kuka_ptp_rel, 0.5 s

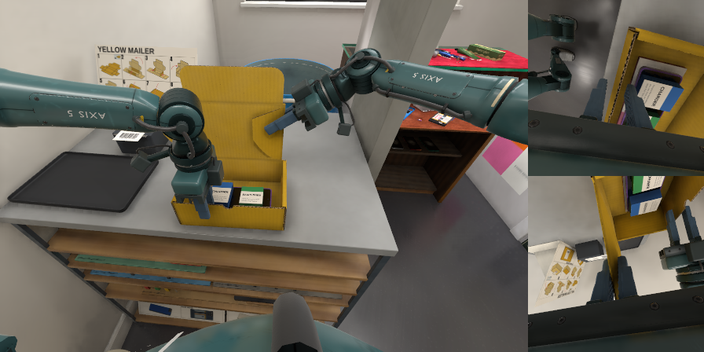R joints 95 22 -98 67 -35 55 -66, 565 37 1027, -4 82 -58, -100 -4 1, 8. L joints 107 42 -112 114 -82 75 -20, 408 158 924, -1 -1 -100, 100 4 -1, 26. Torso joints 365. Base. Head 6 43. Camera 112 8 1299, 73 7 -68, 10 -100 0

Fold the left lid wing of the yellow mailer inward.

R: PTP_REL {A1 -0.06, A2 -0.01, A3 0.02, A4 -0.10, A5 0.02, A6 0.05, A7 -0.08}
R: GRIP(0.3)
L: PTP_REL {A1 -1.78, A2 20.18, A3 7.44, A4 -4.52, A5 11.32, A6 -5.37, A7 -20.12}
L: GRIP(64.2)
